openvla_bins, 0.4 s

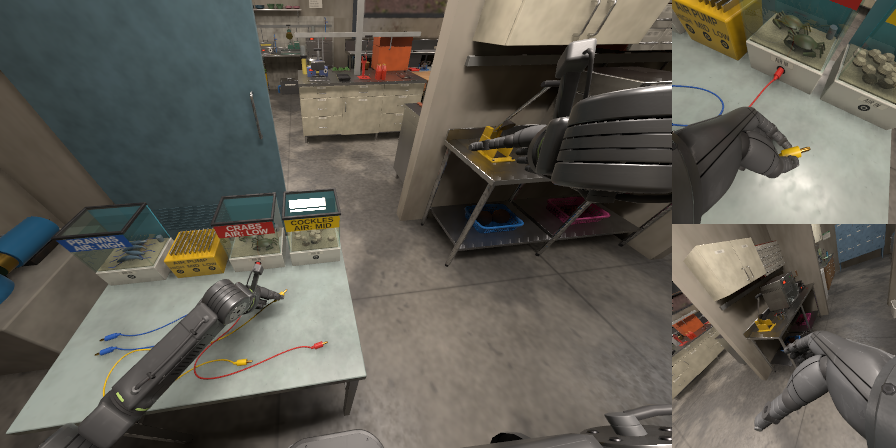R 265 -125 359, -27 -23 93, 96 -10 26, 81, tips 13 -10 103, 18 89 104, 3 90 105, -11 90 102, -24 88 86. L -168 209 649, 68 36 64, 68 1 -73, 3, tips 14 -28 105, 15 -50 106, 6 -38 53, -9 -36 47, -18 -35 42. Base. Camera 684, 0 -73 -68

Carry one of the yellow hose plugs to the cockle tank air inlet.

128 128 128 128 128 128 255 128 128 128 128 128 128 128 128 128 128 128 128 128 128 128 156 107 152 116 108 77 0 129 128 128 128 128 128 128 128 128 128 128 128 128 128 128 128 128 128
